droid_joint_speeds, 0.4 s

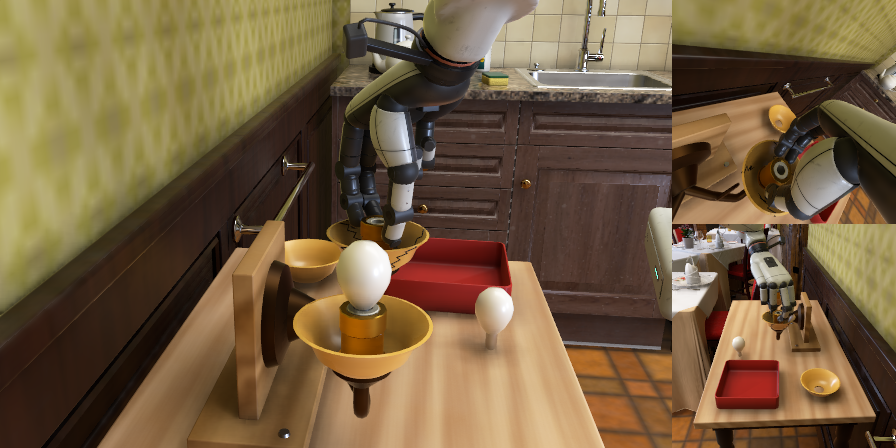R joints -54 29 82 -65 95 84, 521 408 165, 1 2 -100, 67 -75 0, 43, tips 22 34 177, 34 98 178, 9 99 178, -14 57 94, -30 56 84. Torso joints 456. Camera 332 1119 413, 30 -90 -33, -95 -32 1

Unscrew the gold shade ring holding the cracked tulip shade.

[0.12, 0.64, -1.04, -0.39, 1.57, 0.12, 0.68, 0.000, 0.000, 0.000, 0.000, 0.000, 0.000, 0.000, 0.000, 0.000, 0.000, 0.000, 0.000, 0.000, 0.000, 0.000, 0.000]
